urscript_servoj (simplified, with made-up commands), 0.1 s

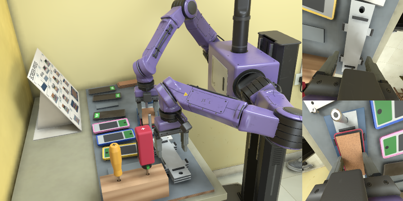R joints 149 -10 38 97 3 -63 -26, 439 24 53, 0 0 -100, 100 -3 0, 55. L joints 147 81 46 125 -38 -117 1, 392 330 81, 0 0 -100, -98 -18 0, 78. Torso joints 656. Base. Camera 514 1118 662, -7 -89 -45, -99 11 -6
right: servoj([2.5988, -0.1737, 0.6602, 1.6862, 0.0524, -1.0965, -0.4472])
right: rq_move(106)
left: servoj([2.5575, 1.4124, 0.8011, 2.1857, -0.6554, -2.0470, 0.0246])
left: rq_move(45)
set_torso([0.656])
set_base([0.000, 0.000, 0.0000])

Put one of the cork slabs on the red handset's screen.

right: servoj([2.6027, -0.1795, 0.6588, 1.6942, 0.0442, -1.0807, -0.4471])
right: rq_move(116)
left: servoj([2.5177, 1.4314, 0.7795, 2.2052, -0.7397, -1.9853, -0.0069])
set_base([0.000, 0.000, 0.0002])
